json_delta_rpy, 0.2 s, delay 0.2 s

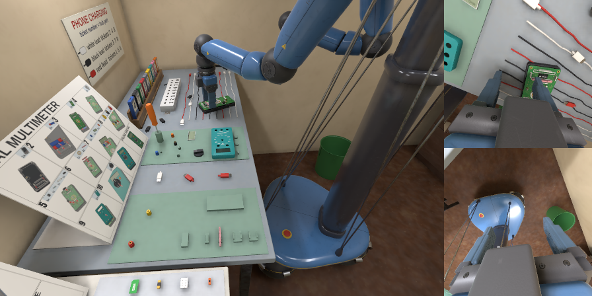R 266 -250 99, 0 0 -100, 0 -100 0, 94. L 518 5 65, 0 0 -100, 70 -71 0, 60. Base. Camera 153 751 509, 30 -70 -65, -93 -36 -4

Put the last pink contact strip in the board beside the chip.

{"left": {"position": {"x": -24.1, "y": 52.7, "z": -0.4}, "rotation": {"roll": 0.2, "pitch": -0.3, "yaw": -2.2}}}
